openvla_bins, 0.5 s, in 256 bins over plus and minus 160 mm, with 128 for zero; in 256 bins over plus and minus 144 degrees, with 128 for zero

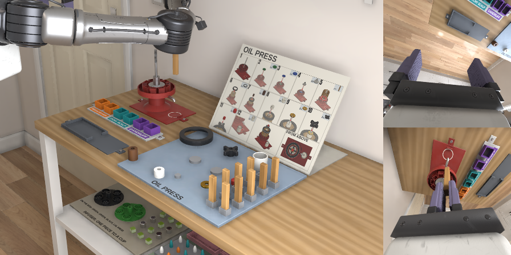R -53 -264 1894, -1 90 44, -35 41 -84, 11. L -423 -361 1771, -1 90 44, 83 25 -50, 94. Base. Camera 837, 1 -90 -44

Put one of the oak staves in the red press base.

86 107 202 128 123 125 0 128 128 128 128 128 128 255 128 128 128
